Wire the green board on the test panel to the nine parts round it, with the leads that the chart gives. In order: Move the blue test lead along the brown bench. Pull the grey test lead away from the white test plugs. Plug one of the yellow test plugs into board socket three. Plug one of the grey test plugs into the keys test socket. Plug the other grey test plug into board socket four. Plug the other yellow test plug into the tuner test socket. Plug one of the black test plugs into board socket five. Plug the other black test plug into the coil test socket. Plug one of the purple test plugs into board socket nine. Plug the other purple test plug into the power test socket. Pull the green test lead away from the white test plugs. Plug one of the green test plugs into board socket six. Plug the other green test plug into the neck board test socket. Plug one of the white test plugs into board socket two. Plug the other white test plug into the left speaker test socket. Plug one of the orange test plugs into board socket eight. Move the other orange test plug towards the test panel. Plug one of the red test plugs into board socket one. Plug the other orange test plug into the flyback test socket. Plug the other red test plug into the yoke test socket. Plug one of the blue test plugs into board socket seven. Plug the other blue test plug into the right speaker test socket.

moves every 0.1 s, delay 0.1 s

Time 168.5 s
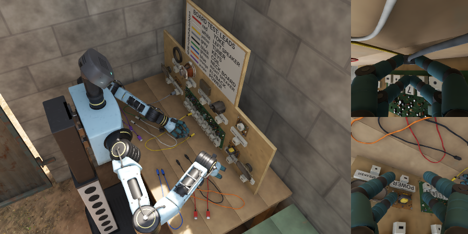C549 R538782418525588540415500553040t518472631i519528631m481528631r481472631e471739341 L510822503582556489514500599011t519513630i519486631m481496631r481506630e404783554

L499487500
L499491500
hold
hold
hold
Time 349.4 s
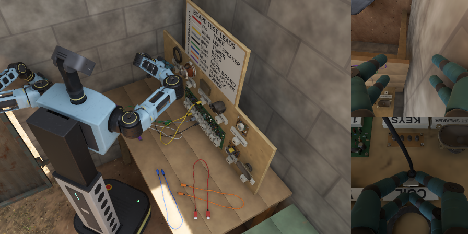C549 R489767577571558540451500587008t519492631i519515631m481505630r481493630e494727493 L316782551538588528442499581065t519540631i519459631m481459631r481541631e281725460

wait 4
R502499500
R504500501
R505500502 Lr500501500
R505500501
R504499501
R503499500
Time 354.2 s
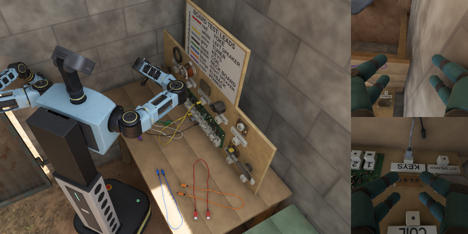C549 R476784567549581533444500583030t519477631i519523631m481523631r481477631e498732490 L316782551538588528442499581065t519540631i519459631m481459631r481541631e281725460

R470535472485493520500
R473532474486494518500
R479525479489495514500
R485518485492496511500e502506497
R491510491e501503498
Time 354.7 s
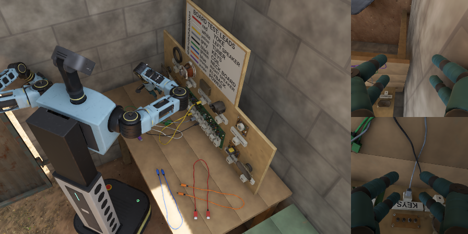C549 R465797557525595521437500578030t519477631i519523631m481523631r481477631e500739487 L316782551538588528442499581065t519540631i519459631m481459631r481541631e281725460

hold
hold
hold
hold
R500501499501499499500t500504500i500495500m500496500r500504500
R500504499502498497500
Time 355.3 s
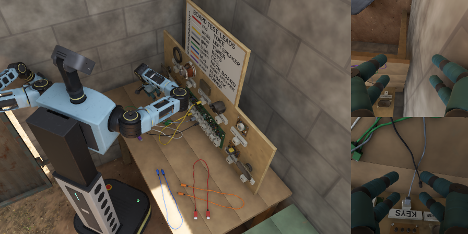C549 R463799555521596518436500577030t519477631i519523631m481523631r481477631e501740487 L316782551538588528442499581065t519540631i519459631m481459631r481541631e281725461

R500508500505495494500t500504500m500496500
R501512501507492492500t500501500
R501517501511489489500t500505499i500492498m500492498r500508498
R501521501513487487500t500502499i500497499m500497499r500502499
R501523501515486487500t500506498i500490497m500491497r500509497
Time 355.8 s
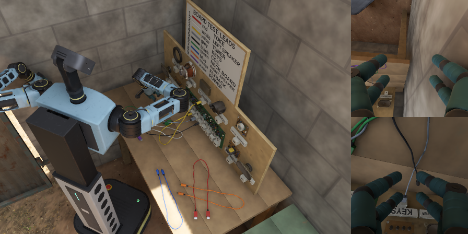C549 R464803556528592528429500571017t519483630i519516630m481516630r481483630e501741486 L316782551538588528442499581065t519540631i519459631m481459631r481541631e281725461

R501523501516486487500t500498501i500503501m500503501r500498501
R501522501515487488500r500497502
R500519500514488490500m500505502
R500515499511490493500
R499510499508493495500
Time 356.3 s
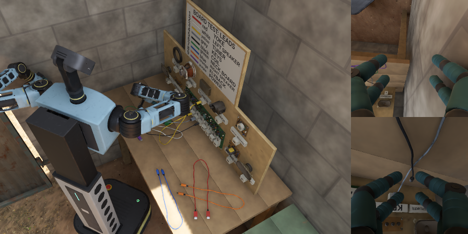C549 R464811557536579550418500557019t519482631i519517631m481517631r481483631e502745484 L316782551538588528442499581065t519540631i519459631m481459631r481541631e281725461

R500506499
hold
hold
hold
hold
R500502499
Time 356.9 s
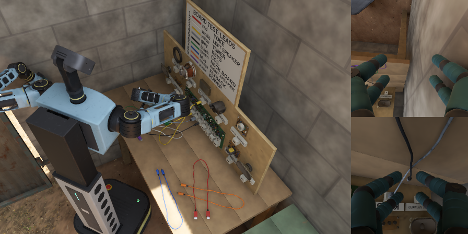C549 R464813558536575556416500554020t519482631i519517631m481518631r481482631e502747483 L316782551538588528442499581065t519540631i519459631m481459631r481541631e281725461

R500505499501500499500
R500511500502500499500e497503503
R500515501503501498500
R500519502503501498500
R500520502503501498500
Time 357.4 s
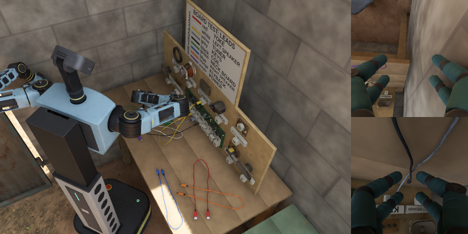C549 R464817558537573557416500554020t519482631i519517631m481518631r481482631e501748484 L316782551538588528442499581065t519540631i519459631m481459631r481541631e281725461

R500517502
R500512501
R500507500501500500500
R500504499501500500500
hold
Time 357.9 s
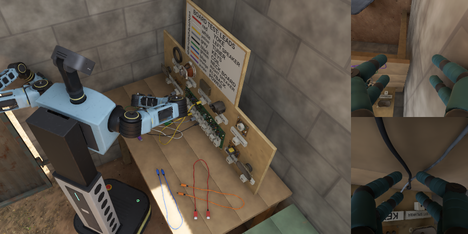C549 R464822559538571559416500555020t519482631i519517631m481518631r481482631e499752485 L316782551538588528442499581065t519540631i519459631m481459631r481541631e281725461

R500500499
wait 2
Rt500505500i500495500m500495500r500505500
hold
Rt500505500r500505500
Rt500505500i500495500m500495500r500505500
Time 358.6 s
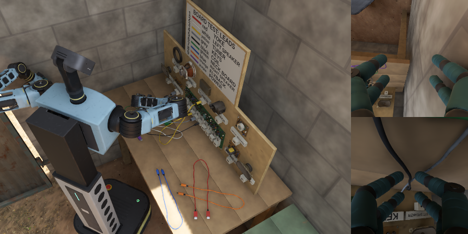C549 R464823559538571559416500555014t519485631i519515631m481515631r481485631e499752485 L316782551538588528442499581065t519540631i519459631m481459631r481541631e281725461

Rt500505500i500495500m500495500r500505500
Rt500505500r500505500
Rt500505500i500495500m500495500r500505500
Rt500505500i500495500m500495500r500505500
Rt500506500r500505500
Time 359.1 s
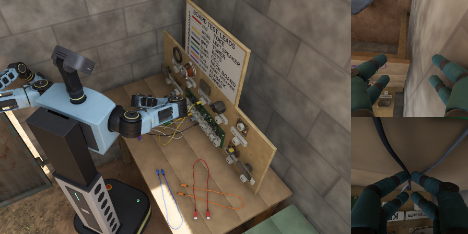C549 R464823559538571559416500555002t519491631i519509631m481509631r481491631e499752485 L316782551538588528442499581065t519540631i519459631m481459631r481541631e281725461

Rt500507499i500493499m500495500r500506500
Rt500503499i500497499m500494500r500507500
Rm500493499r500506499
Rt500508496i500491496m500493496r500508496
Rt500512495i500485493m500487493r500514492
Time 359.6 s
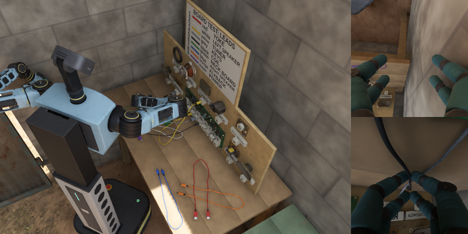C549 R464823559538571559416500555000t519493633i519509633m481507633r481494633e499752485 L316782551538588528442499581065t519540631i519459631m481459631r481541631e281725461

Rt500516493i500479490m500481489r500519489
Rr500519489
hold
hold
hold
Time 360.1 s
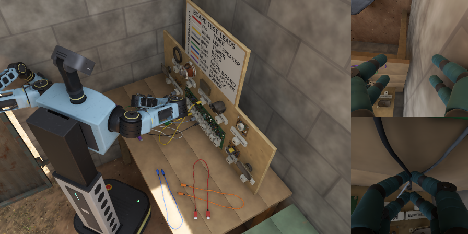C549 R464823559538571559416500555000t519495632i519508632m481506632r481495632e499752485 L316782551538588528442499581065t519540631i519459631m481459631r481541631e281725461

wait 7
Lr500500499
hold
R500497499500499500500
R500493499500497500500
R499486499500493500500 Lr500502500
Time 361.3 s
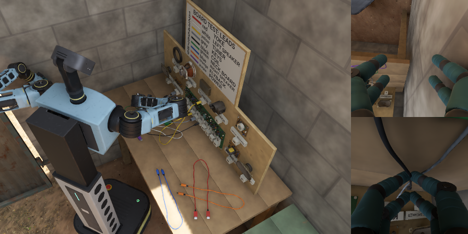C549 R464822559538571559416500554000t519495632i519508632m481506632r481496632e499752485 L316782551538588528442499581065t519540631i519459631m481459631r481540630e281725461

R499477499500488500500
R499469499500483500500 Lr500503500
R499461500500478500500
R500461501500476500500e523467478 Lr500503500
R502464502501474500500
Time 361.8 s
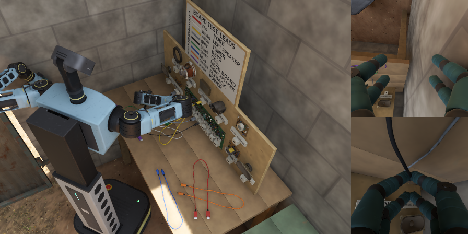C549 R463812559526571565407500537000t519495632i519508632m481506632r481495632e504746481 L316782551538588528442499581065t519540631i519459631m481459631r481541631e281725461

R505473504501474500500
R508482507500473500500 Lr500502500
R511492508500475500500
R512501507500479501500
R512509504501484501500
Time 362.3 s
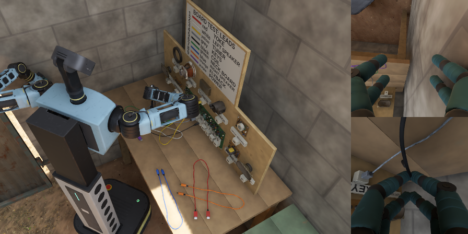C549 R465804562502571570400500503000t519495632i519508632m481506632r481495632e511736472 L316782551538588528442499581065t519540631i519459631m481459631r481542631e281725461

R510517500 Lr500501500
R509523497500495500500
R508527494
R507528493500500500500
R506527494500501500500 Lr500500501
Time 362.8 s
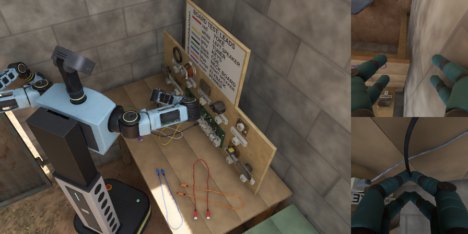C549 R469811562494571570400500492000t519495632i519508632m481506632r481495632e513738468 L316782551538588528442499581065t519540631i519459631m481459631r481542631e281725461

R505523494
R504517495500501500500
R503511497 Lr500499499
Lr500499499
hold
